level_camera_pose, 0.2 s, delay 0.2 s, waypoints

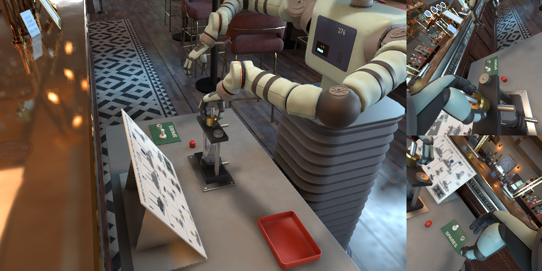R -21 487 1147, 0 100 0, -89 0 -47, 38, tips 13 14 105, 20 65 105, 6 65 106. L 36 526 873, 1 100 0, 86 -1 -50, 28, tips 12 -19 104, 21 -59 105, 6 -60 105. Base. Camera 750, 1 56 83, 100 -1 0
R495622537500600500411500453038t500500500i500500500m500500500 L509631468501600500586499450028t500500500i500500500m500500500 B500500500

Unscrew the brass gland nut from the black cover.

R495622537500600500411500453039t500499500i500501500 L509631468501600500595499532014t503480494i498511497m499513496 B500501500
